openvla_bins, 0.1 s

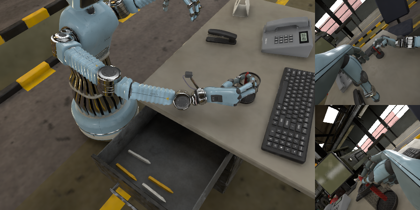R 323 -96 899, 63 -61 48, 74 30 -60, 6, tips 17 76 126, 26 97 128, 7 99 128, -10 65 58, -21 62 51. L 85 -365 963, 8 64 77, -79 -43 44, 108, tips 16 -23 126, 25 -155 127, 6 -155 127, -11 -156 122, -28 -156 103. Camera 943, -8 -63 -77

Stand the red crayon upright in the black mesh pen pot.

127 125 124 128 128 128 52 128 126 129 128 136 128 128 134 128 128 128 129 127 128 130 128 128 128 128 128 128 255 128 128 128 128 128 128 128 128 128 128 128 128 128 128 128
